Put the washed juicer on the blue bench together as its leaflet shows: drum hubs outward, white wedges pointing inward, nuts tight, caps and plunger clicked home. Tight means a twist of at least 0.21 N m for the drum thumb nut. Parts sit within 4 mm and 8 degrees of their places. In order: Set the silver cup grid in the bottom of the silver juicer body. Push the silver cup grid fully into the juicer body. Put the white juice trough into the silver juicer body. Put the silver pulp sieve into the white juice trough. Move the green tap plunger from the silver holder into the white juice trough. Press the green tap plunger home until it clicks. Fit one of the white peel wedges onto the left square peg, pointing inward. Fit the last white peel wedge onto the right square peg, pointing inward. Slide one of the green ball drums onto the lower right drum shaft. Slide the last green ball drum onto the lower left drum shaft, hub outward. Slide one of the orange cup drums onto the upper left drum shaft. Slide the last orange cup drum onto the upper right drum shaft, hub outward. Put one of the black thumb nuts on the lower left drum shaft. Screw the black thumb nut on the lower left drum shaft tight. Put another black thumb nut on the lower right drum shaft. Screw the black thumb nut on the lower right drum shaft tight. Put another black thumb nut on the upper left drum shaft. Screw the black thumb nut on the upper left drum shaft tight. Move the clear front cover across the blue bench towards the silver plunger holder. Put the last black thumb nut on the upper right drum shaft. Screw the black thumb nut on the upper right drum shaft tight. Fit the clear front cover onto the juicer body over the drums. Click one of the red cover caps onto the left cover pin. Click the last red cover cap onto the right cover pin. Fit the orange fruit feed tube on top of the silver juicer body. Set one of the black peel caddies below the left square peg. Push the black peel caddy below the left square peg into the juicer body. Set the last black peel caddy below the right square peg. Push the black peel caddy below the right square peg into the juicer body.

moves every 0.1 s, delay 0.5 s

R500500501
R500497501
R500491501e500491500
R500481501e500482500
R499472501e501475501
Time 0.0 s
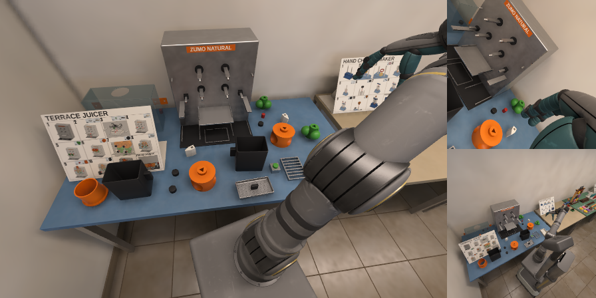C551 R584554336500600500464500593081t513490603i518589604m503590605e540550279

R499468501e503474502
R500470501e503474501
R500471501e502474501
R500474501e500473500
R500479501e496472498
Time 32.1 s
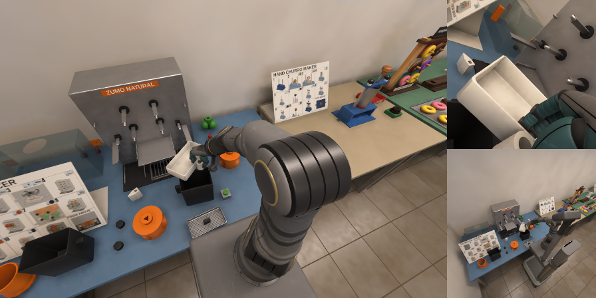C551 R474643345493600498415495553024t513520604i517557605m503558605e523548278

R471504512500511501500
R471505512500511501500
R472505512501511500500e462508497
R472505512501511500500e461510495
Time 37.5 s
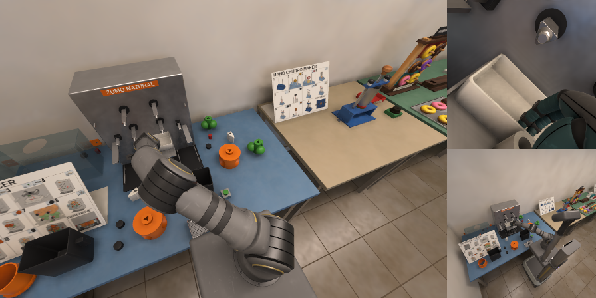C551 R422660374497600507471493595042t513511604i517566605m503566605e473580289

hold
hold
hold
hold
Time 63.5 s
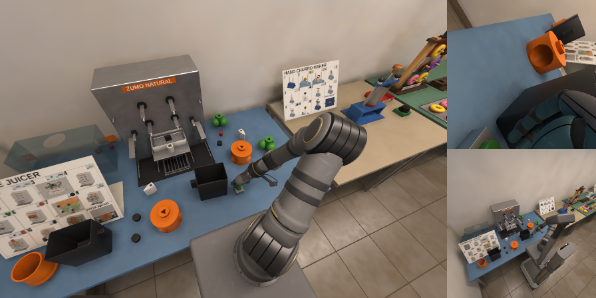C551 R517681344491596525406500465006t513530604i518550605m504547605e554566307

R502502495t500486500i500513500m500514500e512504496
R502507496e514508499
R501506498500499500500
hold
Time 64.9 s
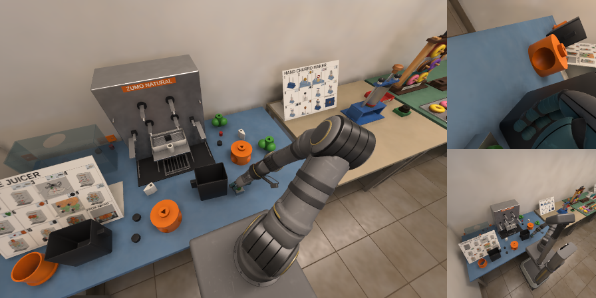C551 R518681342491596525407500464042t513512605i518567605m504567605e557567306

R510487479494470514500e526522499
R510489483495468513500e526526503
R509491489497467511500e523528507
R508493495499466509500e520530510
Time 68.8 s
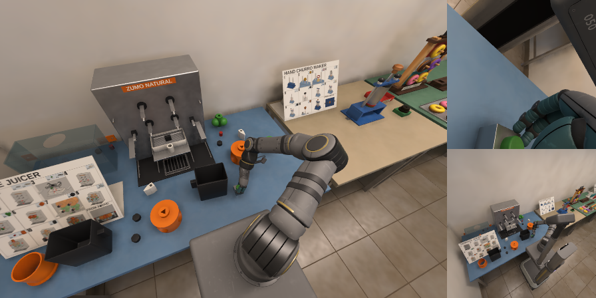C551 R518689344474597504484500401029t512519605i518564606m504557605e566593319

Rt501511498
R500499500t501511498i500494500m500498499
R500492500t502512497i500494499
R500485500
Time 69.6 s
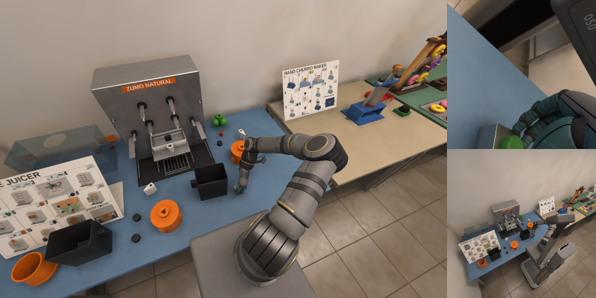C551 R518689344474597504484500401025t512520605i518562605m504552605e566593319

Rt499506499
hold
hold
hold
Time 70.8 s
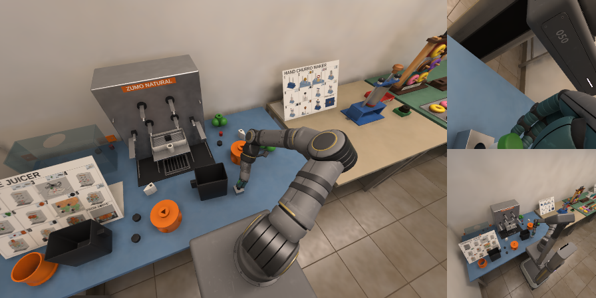C551 R518675345474597504484500401018t513524604i518557605m503552605e566585315

R444465521497537499500t499509498
R443473520497538498500
R441480519497538498500
R440485519498539498500
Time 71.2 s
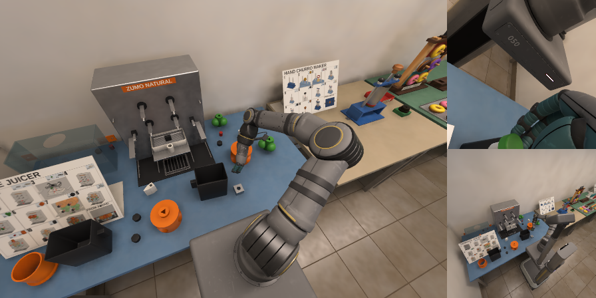C551 R511653351475597506475499403017t511524604i518557604m503552605e561576312

R439490519499539498500
R438494518500539498500
R435499519500539499500
R433504520500539499500
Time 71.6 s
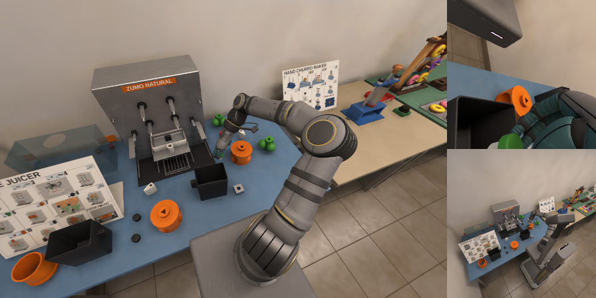C551 R494640357481598511440497420017t511524604i518556604m504552605e554570311

R431510522500538499500
R431514524500537499500
R438517526499531500500
R449517527498523501500
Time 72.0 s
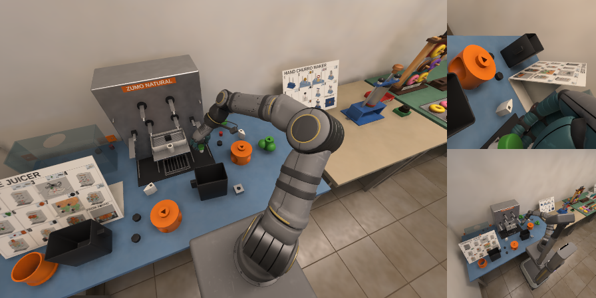C551 R475637364491598515412499453017t511524604i518556604m504552605e545566312

R464516526497515501500
R477514524497509501500
R488510516
R496506509499502501500
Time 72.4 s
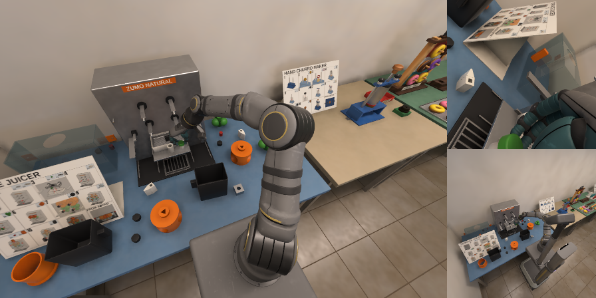C551 R453639370501599516400502494017t511524604i518556604m504552605e529565314

R499503506t503511497i500497500m500495498
hold
hold
Rt500510497i499496499
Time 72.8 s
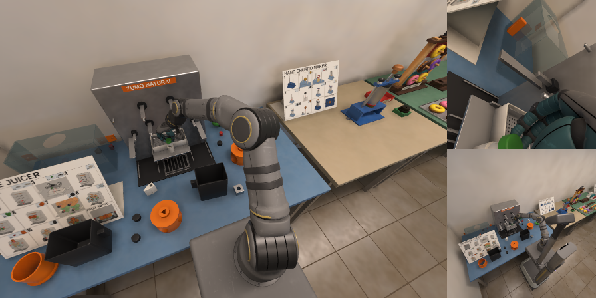C551 R439645378503599512401501516017t511524604i518556604m504552605e516571320

R501503503497502499500
R501504503498507498500
R501506503498512497500
R500506502499515496500t498509498i500495499
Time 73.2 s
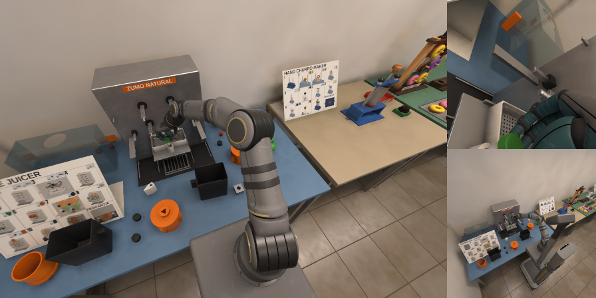C551 R438646381502599513402500518017t513525604i518557605m504552605e515572321

R500505501500514497500
R500503501500509498500
R501504501
R501504501
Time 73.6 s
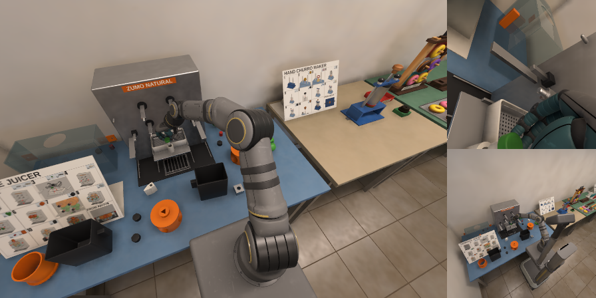C551 R438646381503599514402500522017t513525604i517557605m504552605e514571320

R501505500
R501507500
R501508500
hold
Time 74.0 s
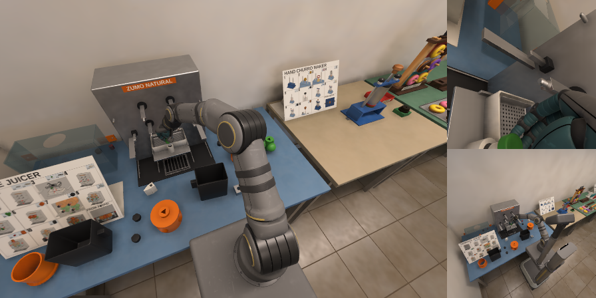C551 R438648381509599512407504536017t512524604i518556605m504552605e509570317

hold
hold
R501503500
R501500500
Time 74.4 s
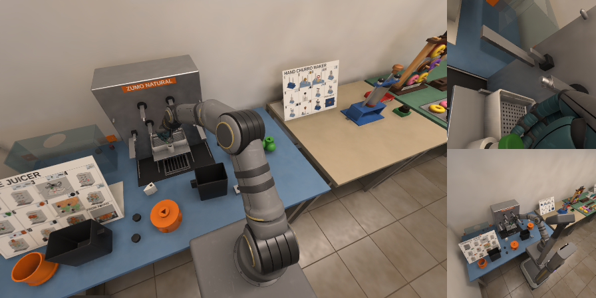C551 R438649381509599512407504537017t511524604i518556605m504552605e509570317

R501499499
R501498499
hold
R501499499
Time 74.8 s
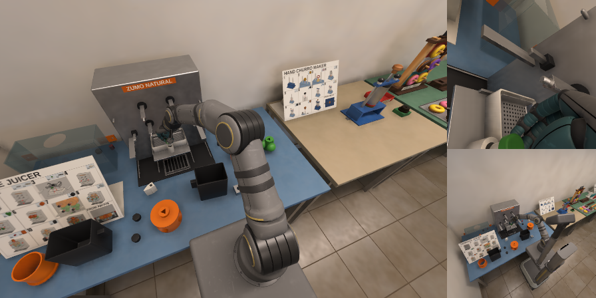C551 R438649382509599512407504537017t511524604i518555604m504551605e508570317

hold
hold
hold
hold
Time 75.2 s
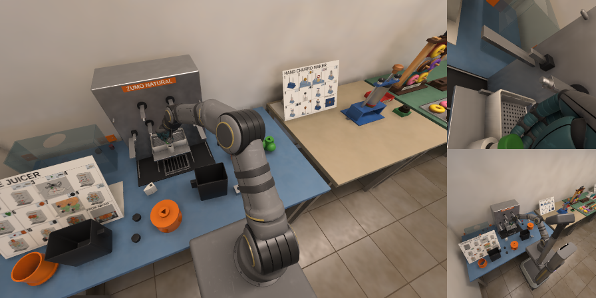C551 R438648381509599512407504537017t511524604i518556605m504551605e509570316

R501499500501501500500
R501499499501502500500t499511497m500496499
R500501499501504500500
R500503499501505500500
R500504500500507500500
R501505500500508500500
hold
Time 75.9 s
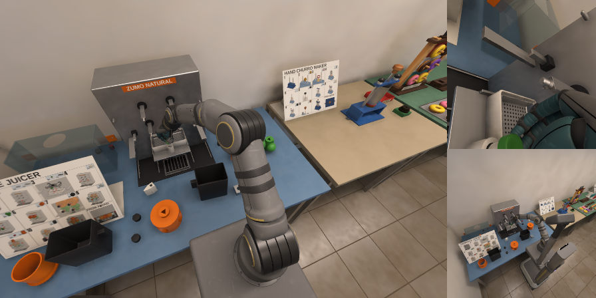C551 R438648381509599512407504537017t511524604i518556605m504552605e509569316

hold
hold
hold
hold
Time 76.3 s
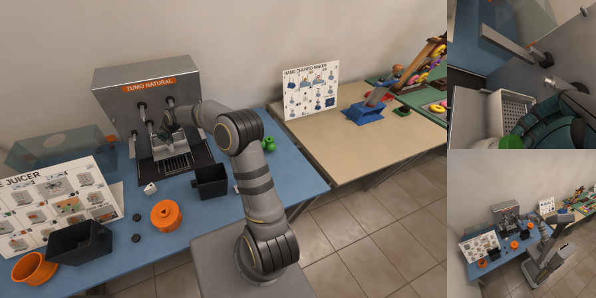C551 R438649380510599512409504542017t510525604i518556605m503552606e508569315

hold
hold
Rt501510497m501494498
hold
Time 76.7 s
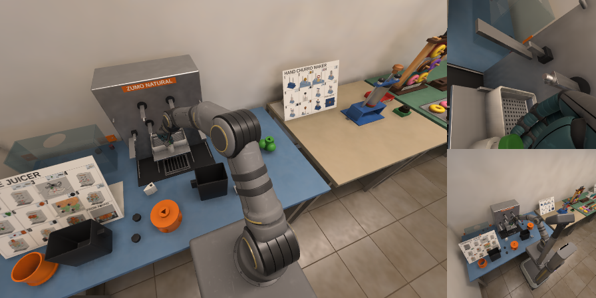C551 R438650380511599512412504547017t510525604i518556605m503552606e506568314

hold
R501505500
R501510500
R501511500
R501508500
hold
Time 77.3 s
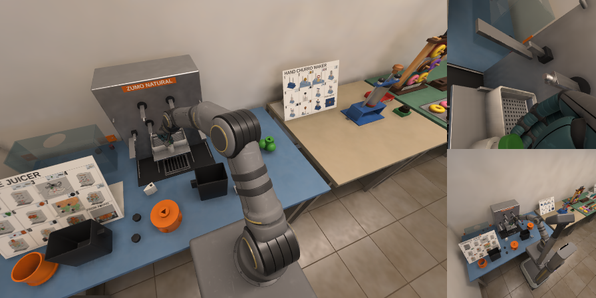C551 R438650380511599512412504547017t510525604i518556605m504552606e506568314

R501502500
R501501500
hold
hold
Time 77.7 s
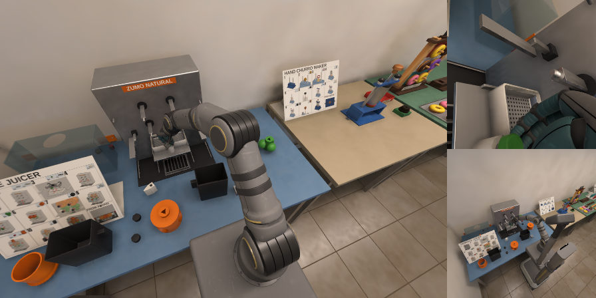C551 R438653380511599512412504547017t510525604i518556605m504552606e506569314

Rt502509498m500494498
Rt501505499i500498499m500497499
R501499500t499500500i500499500m501500500
Rt499499500i500501500m500501500
Rt499499500i500502500m500502500
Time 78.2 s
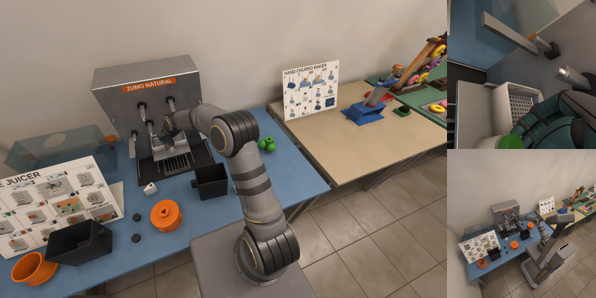C551 R438654380511599512412504547017t510525604i518556605m504552606e506569315

R501499500t500498500i500503500m500502500
Rt500497500i500503500m500503500
Rt501495499i500505500m500508499
Rt501495500i500503500
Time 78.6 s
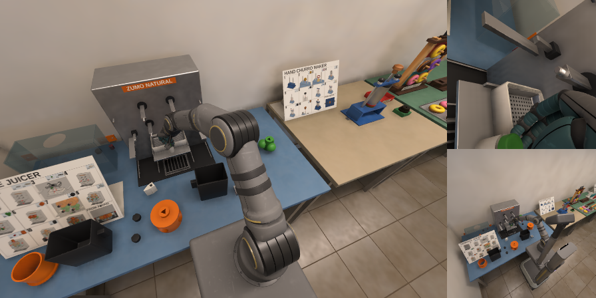C551 R438654380511599512412504547018t511524604i518557605m504553606e506570315

Rt502497500i500501500
Ri500499500m500501500
hold
hold
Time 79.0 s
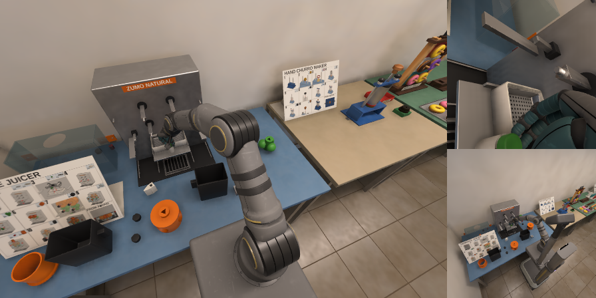C551 R438654380511599512412504547023t510522605i518560605m504555606e506569315

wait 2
R501497499
R501491498
R506488495
R515489493
R518494493
R514501495
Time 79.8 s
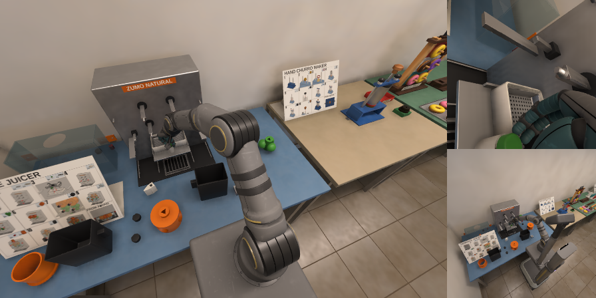C551 R438654380511599512412504547032t512517604i518562605m504562605e506569315

R506506498
R502511500
R502513500i500500501
R502512500
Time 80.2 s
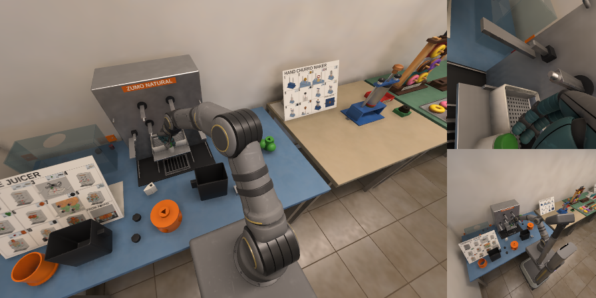C551 R440651379511599512412504546032t512517604i518562605m504562605e507567313

R502507500
R503499500
R498496502
R489498506i501501501
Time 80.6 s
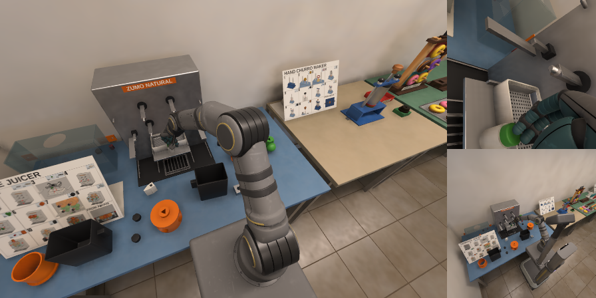C551 R443651378510599513412503547031t512517604i518561604m504562605e509566312

R484502507
R485507506500500500500
R491510504i500499499
R497509503
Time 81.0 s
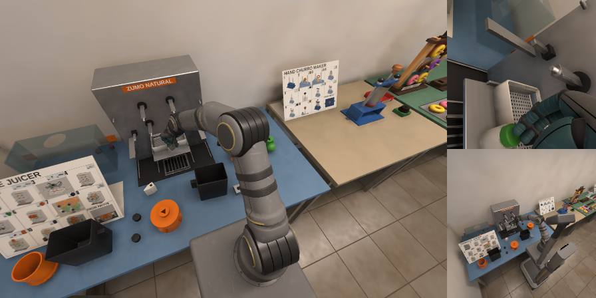C551 R442651378509599513412502547031t512517604i517561605m504562605e509565313

R499506501
hold
hold
hold
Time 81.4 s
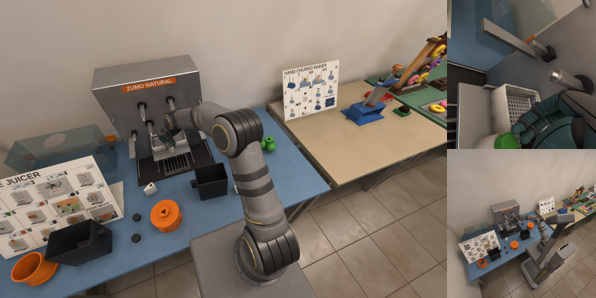C551 R439651379511599512412504547032t512517604i518562606m504562605e507568313

Rt500502500i500498500m500497500
Rt500505500i500496500m500495500
Ri500496500m500495500
Rt500504500i500496500m500495500
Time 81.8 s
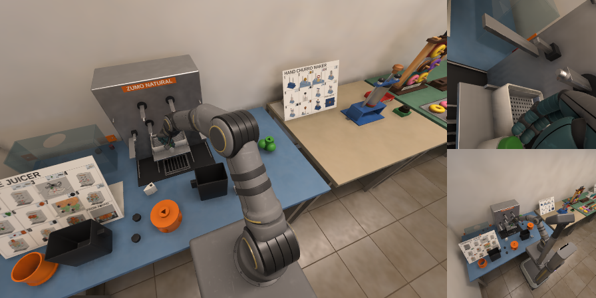C551 R438654380511599512412504547031t512517604i518561605m504562605e505569314

Rt500504500i500496500m500495500
Rt500504500i500496500m499495500
Rt500499500i500496500m499500500
Rt500504499i500498499m500498499
Rt501509497i499496498m500497498
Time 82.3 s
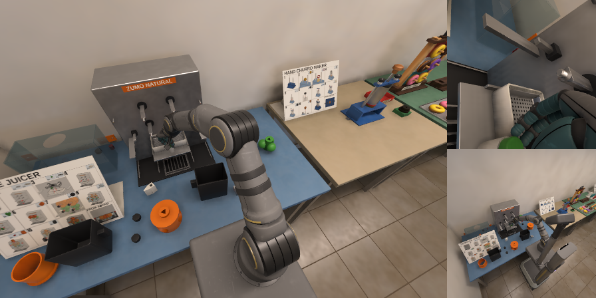C551 R438654380510599512412504547024t513521604i518558605m504557605e505569314

Rt501509498
hold
R501497501i500495499m501497499
R501495501
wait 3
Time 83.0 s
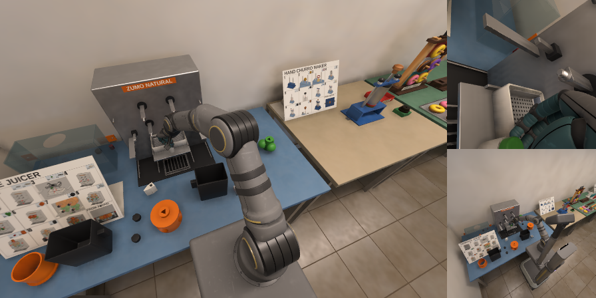C551 R438654380510599512412504547018t513524604i517555605m503554605e505569314

hold
R501501500t500504499i500498499m500498499
R501503500t500501500i499500500m500499500
Rt500499500i500501500m500501500
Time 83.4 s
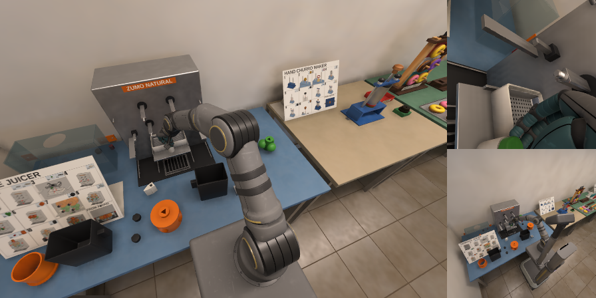C551 R438653380510599512412504547018t513524604i518555605m504554605e506569314

R500502500t500498500i500502500m500502500
Rt500498500i500502500m500503500
Rt500497500i500503500m500503500
Rt500496500i500504500m500505500
hold
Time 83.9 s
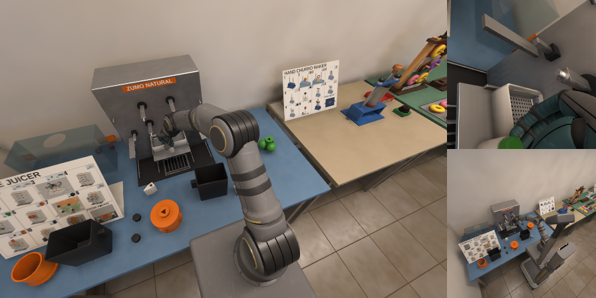C551 R438654380510599512412504547020t513523604i518556605m504555606e506569314

Ri500503500
R501499501i500503501
R501494501t500499500
R501488501i500503501
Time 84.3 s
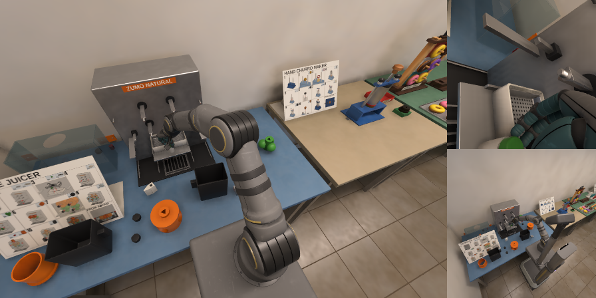C551 R438654380510599512412504547025t513520604i518558605m504558606e505569315

R501483500i500501500
R501482500i500499500
R501486500
hold
hold
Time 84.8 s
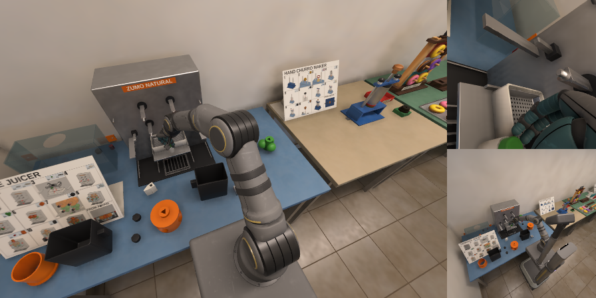C551 R438654380510599512412504547031t513518604i518562606m504562606e505569314

hold
hold
R508494492501501500500t500495500i500505499m500505499
R516487481501503500500
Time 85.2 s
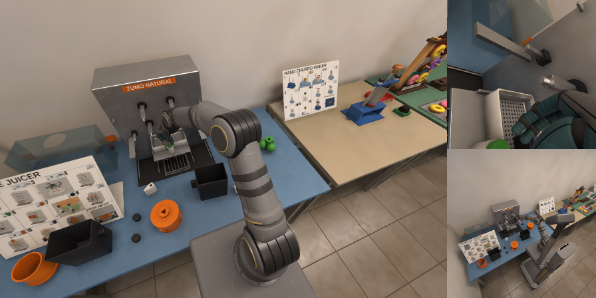C551 R438648380510599512412504547032t513517604i518562606m504562606e506568313

R525480466502504499500i500504500m500504500
R531476454502505499500t500498500
R533475442503506499500
R531476434503508499500
R523479427504509498500
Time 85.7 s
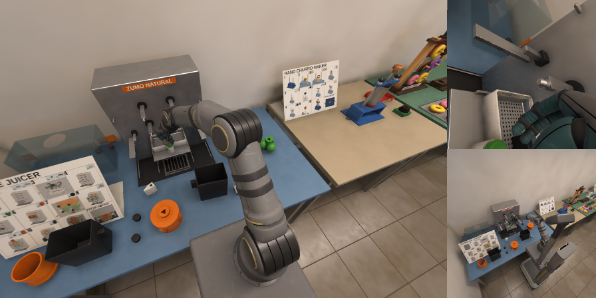C551 R438648379510599512412504547033t513516604i518562606m504563605e507567312

R511485425504510498500
R491496430504510497500
R471507439504511498500
R453520457504509498500
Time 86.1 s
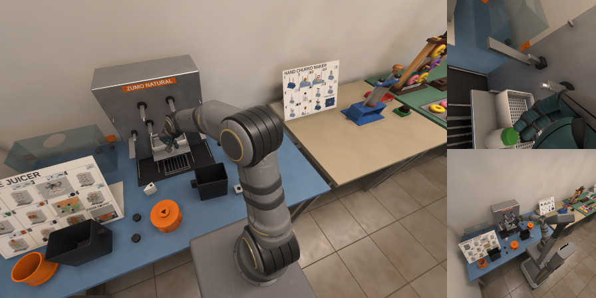C551 R447640366512598514414503551041t513513604i518567606m504567605e512555298

R441531475504507500500
R437541492e443524540
R438548504
R443554513
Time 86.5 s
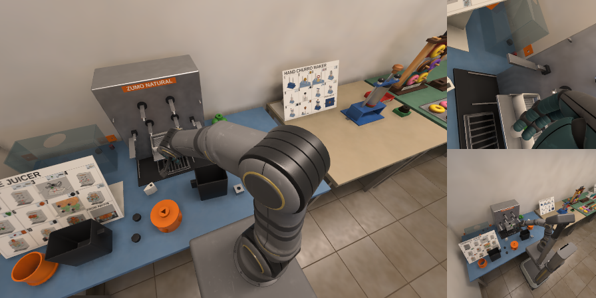C551 R452635343515597518420502560041t513512604i518566606m504567605e519549278

R449559520
R460564525
R471566527
R483550520
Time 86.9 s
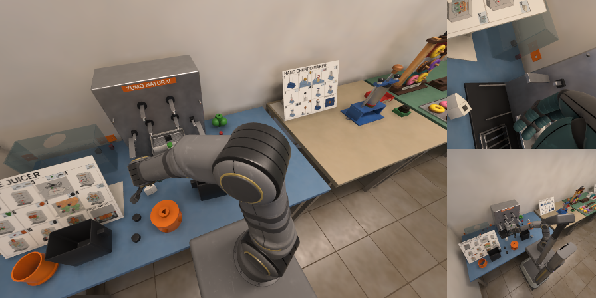C551 R435644332519596520426501567042t513512604i518566606m504567605e507552284

R492529512
hold
hold
hold
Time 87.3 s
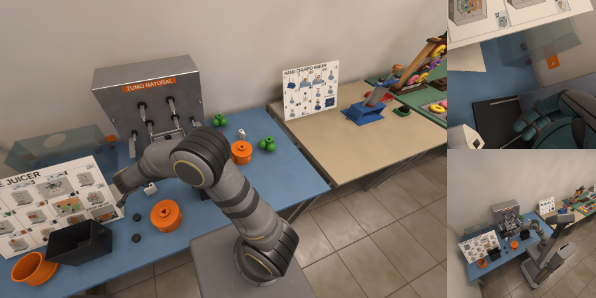C551 R418662336519596520426500568042t513512604i518566606m504567605e489566296

hold
hold
hold
R501499501
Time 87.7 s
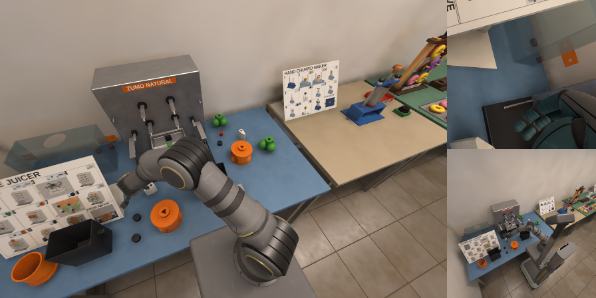C551 R413675341519596521426500567042t513512604i518566606m504567605e481576299

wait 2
R504511504500501500500
R506523506
R507530508
R507530507
R506524506
R505518504500500500500
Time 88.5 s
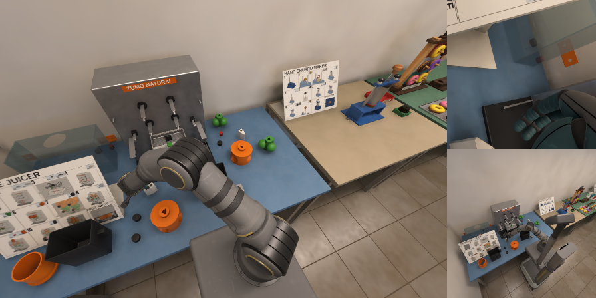C551 R413675341518596521426500567042t513512604i518566606m504567605e481576299

R503510503
hold
hold
hold
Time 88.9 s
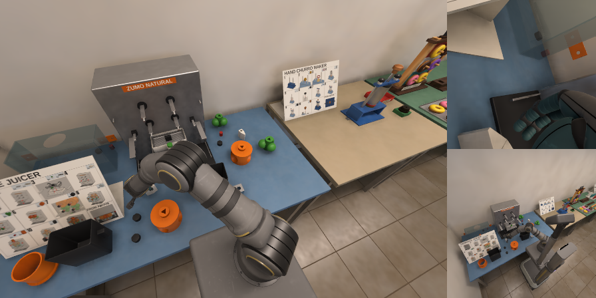C551 R415683344519596521427500568042t513512604i518566606m504567605e478580300

hold
Rt500506500i500495500m500495500
hold
Ri500494500m500495500
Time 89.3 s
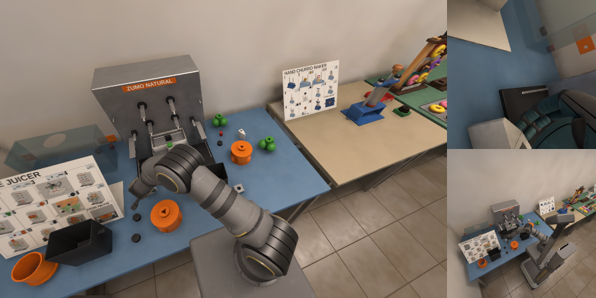C551 R416688345519596521427500568042t513512604i518566606m504567605e477583301

Rt500504500i500494500m500495500
Rt500504500i500494500m500495500
Rt500504500i500494500m500495500
Rt500504500i500494500m500495500
Rt500504500i500493500m500495500
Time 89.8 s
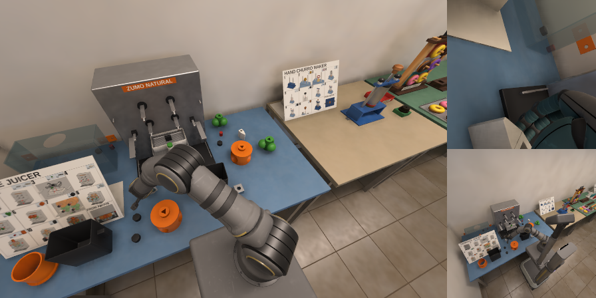C551 R416688345519596521427500568033t513517604i518562606m504562605e477583301

Rt500499500i500499499m500495500
R501500500t500504499i500496498m500499499
Rt501510498i499494498
Rt501512498m500500499
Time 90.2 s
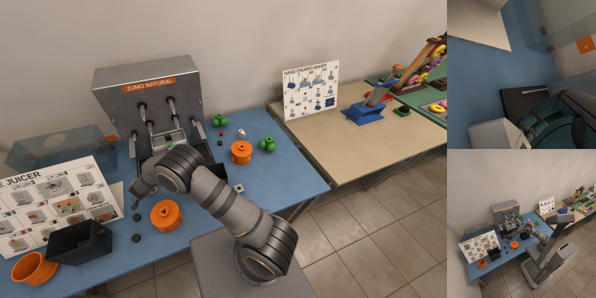C551 R416688345519596521427500568023t513521605i518556606m504557605e477583301

R501494501t501510498m500498500
R501485501i500493498m500497499
R501482501
R501486500
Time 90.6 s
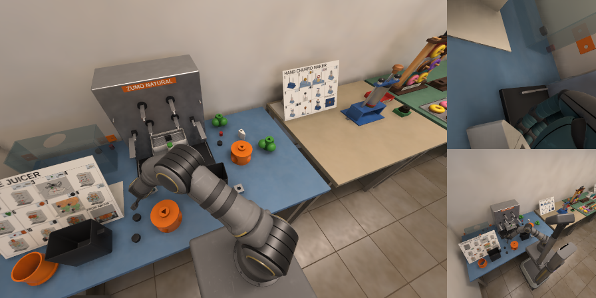C551 R416688345519596521427500568021t513520605i518553605m504554605e477583301

R501492500
hold
hold
hold
